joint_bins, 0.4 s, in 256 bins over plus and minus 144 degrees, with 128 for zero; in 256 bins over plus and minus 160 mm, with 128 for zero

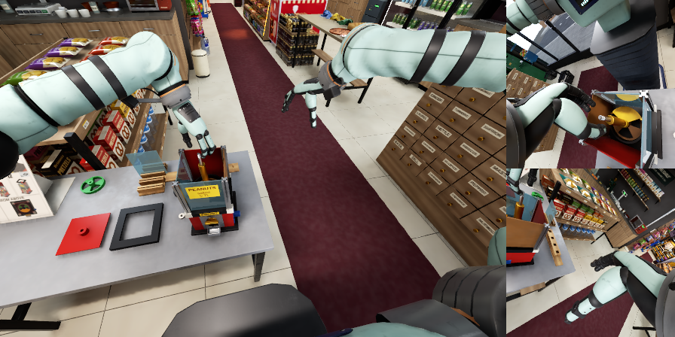R joints 101 82 -88 109 111 -58 36, 510 -233 381, 0 0 -100, 87 50 0, 81, tips 13 -10 103, 18 89 104, 3 90 105. L joints 92 38 -69 74 156 -109 -43, 477 46 342, 10 10 -99, 69 71 14, 36, tips 13 -15 105, 18 -64 106, 3 -63 105. Torso joints 301. Base. Head -12 45. Camera 109 -18 667, 64 -15 -76, -21 -98 1

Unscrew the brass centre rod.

128 128 128 128 128 128 128 255 128 128 128 128 128 128 128 128 128 123 127 128 129 122 131 125 97 128 128 128 129 129 128 128 128 128 128 128 128 128 128 128
